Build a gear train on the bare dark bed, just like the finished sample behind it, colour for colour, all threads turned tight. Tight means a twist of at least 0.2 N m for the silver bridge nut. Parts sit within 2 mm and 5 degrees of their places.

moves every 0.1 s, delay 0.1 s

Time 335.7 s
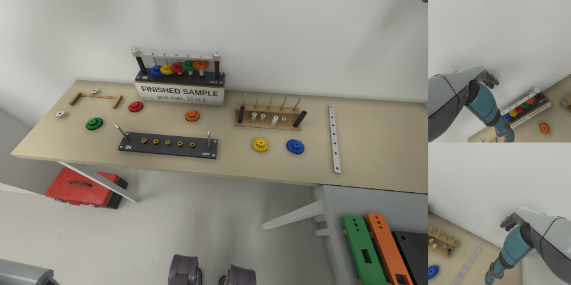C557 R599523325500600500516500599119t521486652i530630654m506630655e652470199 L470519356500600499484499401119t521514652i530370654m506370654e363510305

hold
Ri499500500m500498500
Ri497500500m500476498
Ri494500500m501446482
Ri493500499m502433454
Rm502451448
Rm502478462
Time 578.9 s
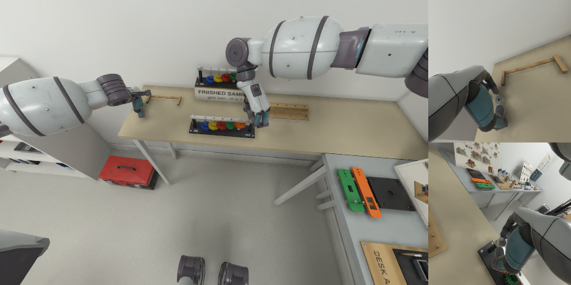C557 R539622354500600500540500409017t524532634i526584635m508554593e606536312 L414644387499600503532503405019t524469633i525414635m509446593e343563280

L500503499
L500500499
hold
hold
L500501500
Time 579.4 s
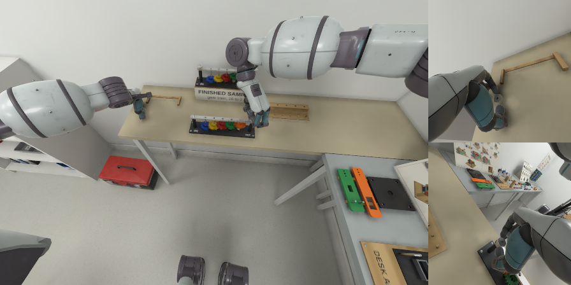C557 R539622354500600500540500409017t524532634i526584635m508554593e606536313 L414645387499600503532503405019t524469633i525414635m509446593e343563280

L500501500
L500501500
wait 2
L499501501t500497500i500503500
L499501502t500495500i500505500
L499501502
Li500505500
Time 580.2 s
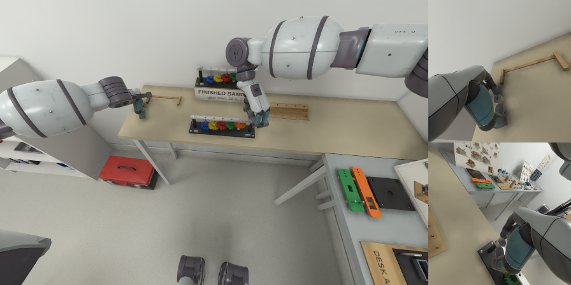C557 R539622354500600500540500409017t524532634i526584635m508554593e606536313 L414645387499600503532503405012t524465633i526419635m509446593e343563280

Li500505500
hold
Lt500498500i500501500
Lt500500499i500502499m500500499
Lt501497499i501505498m500500496
L500500500t501494498i501507497
L500496500m500500496
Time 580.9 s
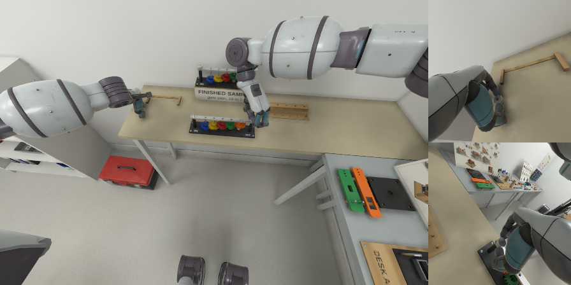C557 R539622354500600500540500409017t524532634i526584635m508554593e606536313 L414645387499600503532503405009t524464632i526423635m509446590e343563280

L500490500t501492498i501507498m500500496
L502482500m500500496
L505475498500499500500i501508497m500500496e499491502
L515469494500497500500t501492497m500500496e501491506
L526465490500494500500
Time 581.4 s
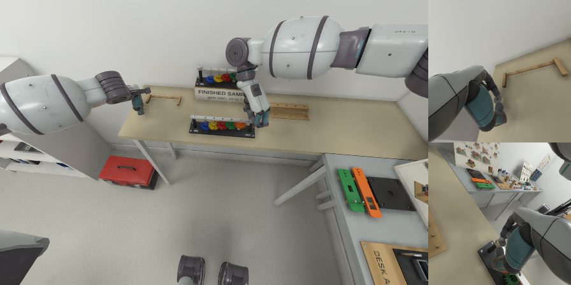C557 R539622354500600500540500409017t524532634i526584635m508554593e606536313 L416637387499600503533504406008t524463633i526424635m509445584e343560280

L539471485499492500500m500500496
L547479481499491500500
L552485479499490500500e525516532
L552488479499489500500m500499498e530517535
L553489479499490501500e534519537
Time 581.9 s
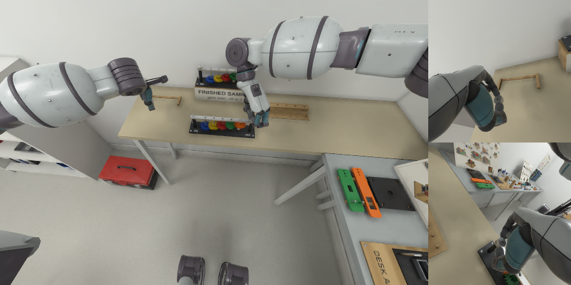C557 R539622354500600500540500409017t524532634i526584635m508554593e606536313 L437624377499600503547503412008t524463633i526424635m509445580e352566293

L554488479499490501500e539521538
L554489478499490501500e544521539
L552489479499490500500e546519537
L545492482499491500500e540507534
L537494485499493501500e533486534
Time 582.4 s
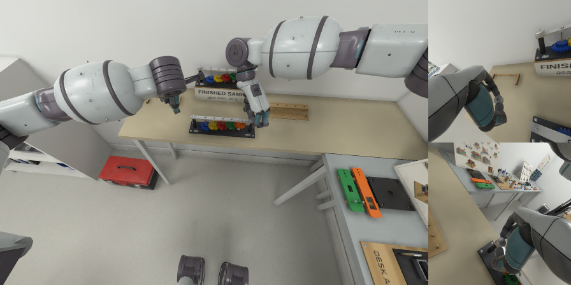C557 R539622354500600500540500409017t524532634i526584635m508554593e606536313 L463618366499600503561503421008t524463633i526424635m509444578e372574310

L532495487499494501500e528466535
L529499488499495500500e525464531
L527504489499495500500e526472526
L519506492e520484517
L509503497
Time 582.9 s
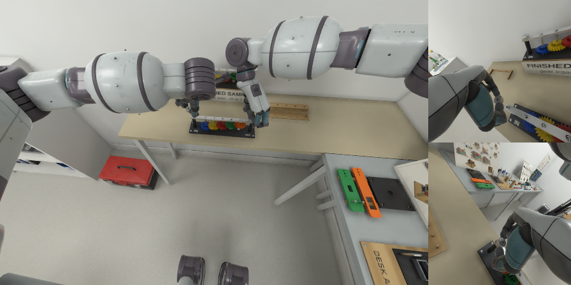C557 R539622354500600500540500409017t524532634i526584635m508554593e606536313 L478619360497600502569503427008t524463633i526424635m509444578e385561325

hold
hold
L499503501e500496501
L499507501e501493502
L499510501e500493502
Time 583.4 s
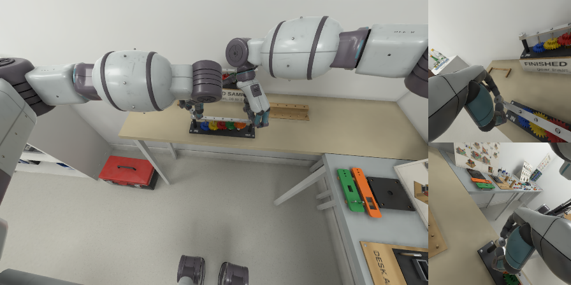C557 R539622354500600500540500409017t524532634i526584635m508554593e606536313 L479620360497600502569503428008t524463633i526424635m509444578e386559325

L500508501e501493502
L500505500
hold
hold
hold
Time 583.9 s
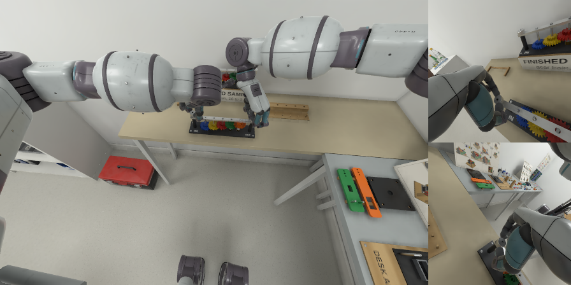C557 R539622354500600500540500409017t524532634i526584635m508554593e606536313 L479622360497600502569503428008t524463633i526424635m509444578e386557326

L500504500e501498501
L500508500e500497501
Le501496501
L499502501
L499500501
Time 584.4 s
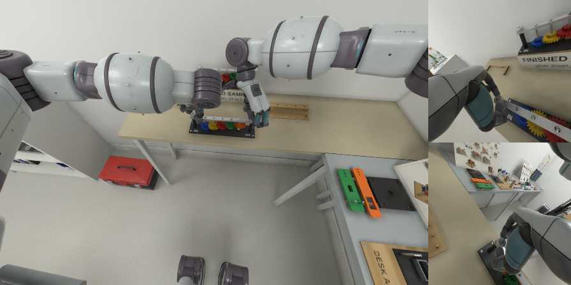C557 R539622354500600500540500409017t524532634i526584635m508554593e606536313 L479625360497600502569503427008t524463633i526424635m509444578e386556326

hold
Rt500502500i500499501 Lt501490496i502509496
R500500500500501500500t500505500i500496501 L499500501500501500500t501487495i502512494e499495501
R500500500500502500500 L499500501500502500500t501486495e500489502
R500500500500503500500i501495500 L499500501500502500500i502512494e499488502
R500500501500503500500t500497500i501494500 L499500501500502500500e498489501
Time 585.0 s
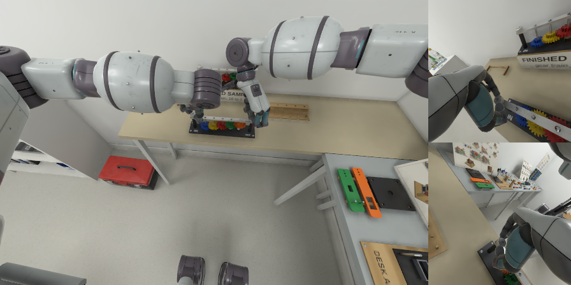C557 R539622354500600500538500408011t524536634i526580636m508554593e606536313 L479625360497600502567503426008t524463633i527425635m509444578e386553327

R500501500500504500500 L499500500500503500500e498492500
R499500501500507500500t500500499i500498499 L499500501499508500500
R499500502500524500500t501506497i501494496m500500497e509502495 L499500501499524499500
R499500502500542500500t501512496i502490494m500499496 L499500501499542499500
R499500503500552500500t501512495i502488493e528508483 L499500501500552499500
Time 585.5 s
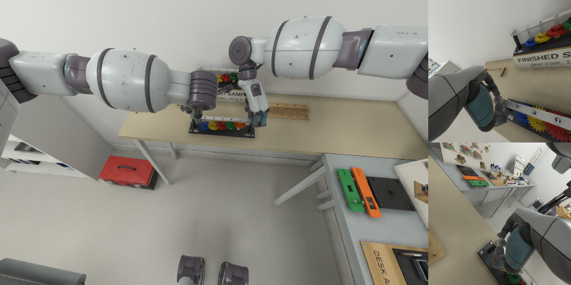C557 R539622354501600500506500400008t524538632i527578635m508554590e611538310 L479625360498600502540502408008t524463633i527424635m509444578e378548322

R499500503500555500500t501511496i502486493m500500496e533506479 L499500501500555499500
R499500504500554501500i502486494m500500496 L499500501500554499500
R499499504500551501500m500500496e538503471 L499500501499551499500
R500499504500546501500m500500496e534499473 L499500501499546499500
R500500504500540501500m500500496e530497474 L500500501499540498500
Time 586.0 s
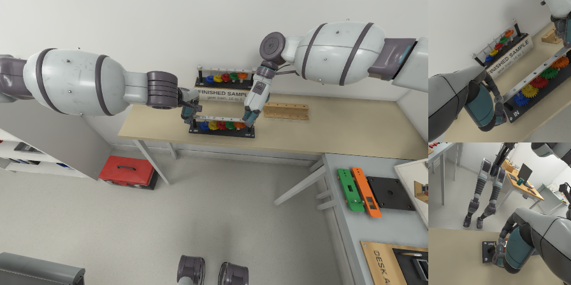C557 R539622355502600500430501428007t525538632i526577635m508554585e628539298 L479625361499600502459501409008t524462633i526423635m509444578e358540307

R501500503500536502500e527497476 L499500500499535498500
R501499503501533502500m500500497 L499500501499533499500
R501499503501530501500 L500500501499530499500
R501499503500528501500m500501498 L500500501499528499500
R501499503500527501500e515491483 L500500501499526500500
